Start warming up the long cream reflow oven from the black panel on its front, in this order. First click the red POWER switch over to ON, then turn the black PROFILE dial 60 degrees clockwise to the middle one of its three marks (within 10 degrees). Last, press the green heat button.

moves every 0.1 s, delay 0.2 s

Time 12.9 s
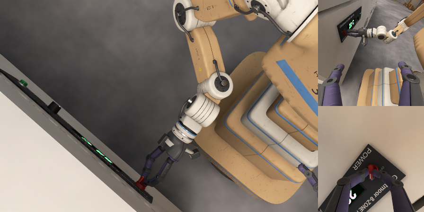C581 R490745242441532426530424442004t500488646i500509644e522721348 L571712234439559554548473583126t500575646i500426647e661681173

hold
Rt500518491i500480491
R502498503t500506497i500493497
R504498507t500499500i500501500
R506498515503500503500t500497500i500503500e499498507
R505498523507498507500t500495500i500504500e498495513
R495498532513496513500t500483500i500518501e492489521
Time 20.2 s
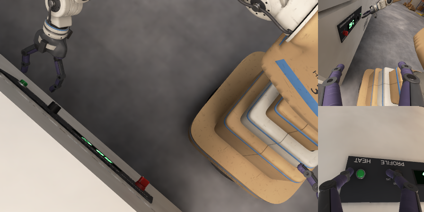C581 R419744313460566437584499446105t500435645i500556648e493665373 L570712234439559554548473583126t500575646i500426647e661681173

R508496529505497496500t500501502
R504497516
Rt500501501
hold
R502498500t500501500
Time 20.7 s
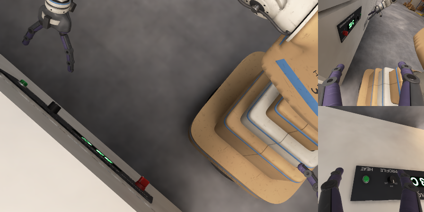C581 R423744326467573441586498449126t500424646i500574647e493657375 L570712234439559554548473583126t500575646i500426647e661681173

hold
hold
hold
hold
hold
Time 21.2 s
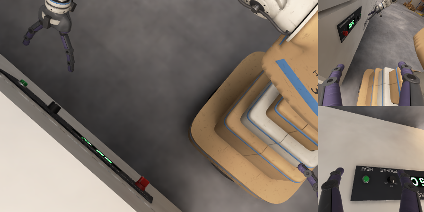C581 R423744326467573441586498449126t500426646i500574647e493657375 L570712234439559554548473583126t500575646i500426647e661681173

hold
hold
hold
hold
hold
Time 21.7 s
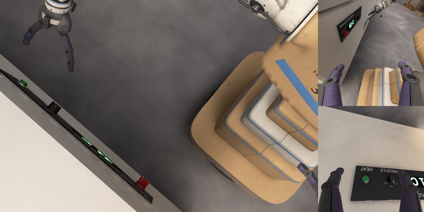C581 R423744326467573441586498449126t500426646i500574647e493657375 L570712234439559554548473583126t500575646i500426647e661681173

hold
hold
hold
hold
hold
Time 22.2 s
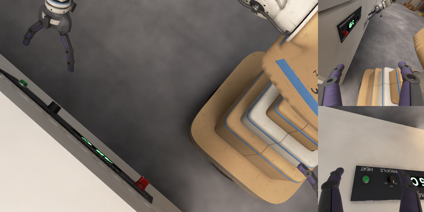C581 R423744326467573441586498449126t500426646i500574647e493657375 L570712234439559554548473583126t500575646i500426647e661681173

done
